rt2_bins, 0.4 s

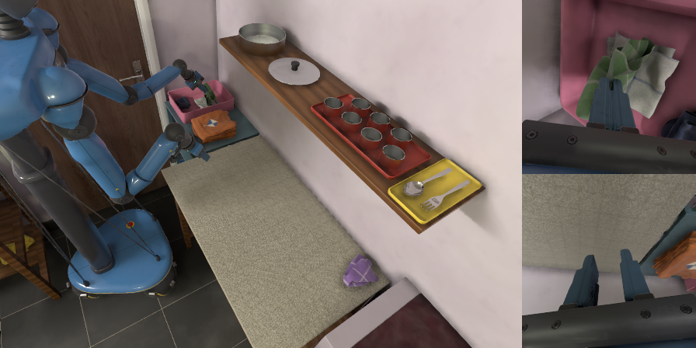R 475 -198 200, 49 9 -87, -33 94 -9, 30. L 744 363 126, 59 1 -81, -81 -1 -59, 3. Base. Camera 128 -1080 1147, 40 53 -75, 84 -54 7

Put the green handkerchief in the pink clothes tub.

0 128 128 128 128 128 128 174 114 128 112 129 130 128 255 128 128 128
